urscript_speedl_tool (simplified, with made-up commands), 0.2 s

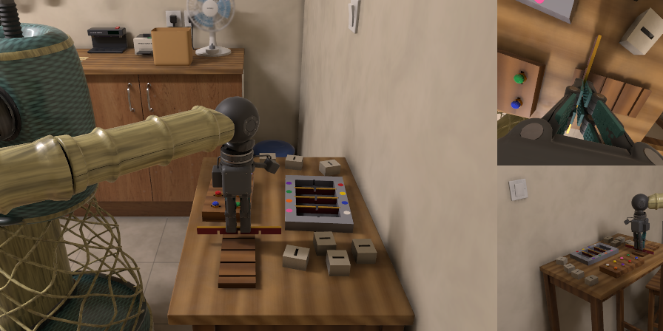R -24 520 772, 0 100 0, -1 0 -100, 3. Camera 571, 0 45 89, 100 0 0

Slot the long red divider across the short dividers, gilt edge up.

speedl(in_tool([0.067, -0.058, -0.111, 0.01, 0.01, 0.38]), a=5)
rq_move(255)
